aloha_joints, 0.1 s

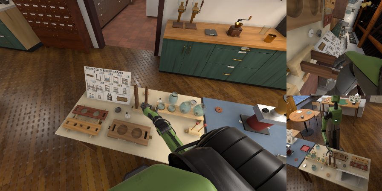R joints -15 12 94 -1 -61, 492 -265 166, 75 -56 -35, 63 77 11, 81, tips 15 -2 124, 24 93 126, 6 96 125, -10 40 66. Torso joints 838. Base. Head -25 52. Camera 118 -32 856, 56 -26 -79, -42 -91 0
[-0.264, 0.201, 1.635, -0.013, -1.060, 0.85, 0.015, -0.002, 0.124, 0.024, 0.093, 0.126, 0.006, 0.096, 0.125, -0.010, 0.040, 0.066, 0.838, 0.000, 0.000, 0.000, -0.437, 0.909]

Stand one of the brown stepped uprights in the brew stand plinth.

[-0.187, 0.114, 1.443, 0.198, -1.310, 0.63, 0.015, 0.011, 0.124, 0.024, 0.082, 0.126, 0.006, 0.084, 0.125, -0.010, 0.040, 0.067, 0.838, 0.000, 0.000, 0.000, -0.437, 0.909]
